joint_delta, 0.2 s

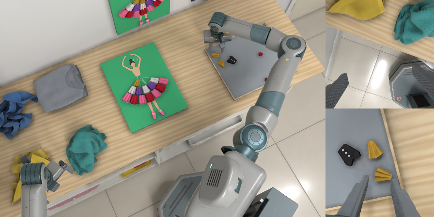R joints 99 86 -107 97 -93 87 -117, 448 -651 849, -8 -7 -99, 78 61 -10, 44. L joints 122 52 -103 102 -68 98 -130, 561 322 1104, 0 0 -100, 0 -100 0, 128. Torso joints 642. Base. Camera 118 228 2479, 21 -27 -94, -81 -59 -1

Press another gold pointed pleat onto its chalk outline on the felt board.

R500499501503500501504500
